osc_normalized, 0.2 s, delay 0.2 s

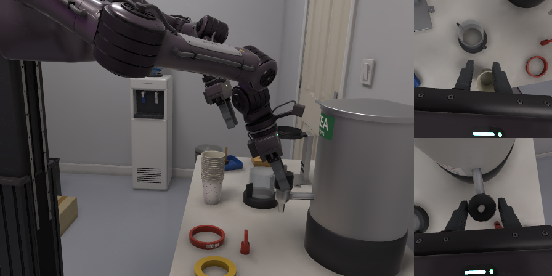R 599 -61 174, 42 -1 -91, 0 -100 1, 50. L 458 169 249, 41 -7 -91, -16 -99 0, 30. Base. Camera 528 -835 475, -14 96 -26, 99 15 3

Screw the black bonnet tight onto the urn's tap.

[0.000, -0.001, 0.001, -0.003, -0.005, 0.682, 0.10, 0.001, -0.002, 0.000, 0.000, 0.000, 0.000, 0.45, 0.000, 0.000, 0.000]
